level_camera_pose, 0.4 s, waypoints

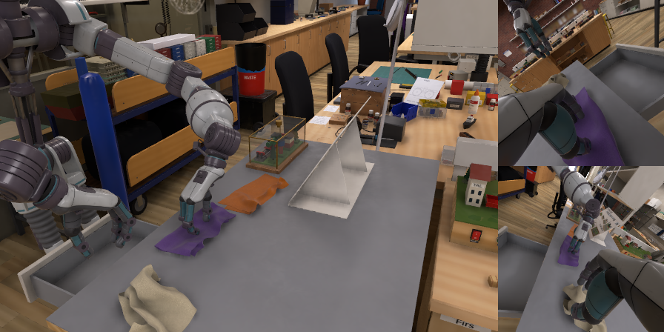R -330 494 663, 0 100 0, 73 0 68, 42, tips 22 27 153, 30 89 155, 6 90 154. L -167 629 934, 1 100 -1, 52 0 86, 44, tips 21 -26 153, 30 -90 155, 6 -90 154. Base. Camera 1506, -1 44 90, 100 3 0
R417623416500600500573500568042t500500500i500500500m500500500 L458657483501600499552500586044t500500500i500500500m500500500 B500500500

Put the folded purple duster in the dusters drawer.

R417624416500600500573500568042m500499499 L458659483501600499552500586044
